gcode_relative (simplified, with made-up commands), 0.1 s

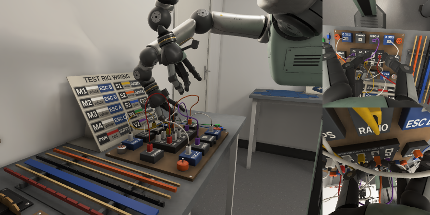R 471 33 74, -52 -6 -85, -7 -99 11, 10, tips 0 -10 143, 23 102 129, 0 18 147, -23 104 128. L 382 145 234, -35 -4 -93, 9 99 -8, 24, tips 0 22 145, 23 -100 131, 0 -20 147, -23 -100 131. Base. Camera 159 801 317, 41 -89 -21, -91 -42 0

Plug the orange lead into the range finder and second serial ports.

T1 G91 G1 X-1.0 Y-0.1 Z-3.0 A0.0 B0.0 C0.0 S0.0
T2 G91 G1 X0.0 Y0.0 Z0.0 A0.0 B0.0 C0.0 S24.5
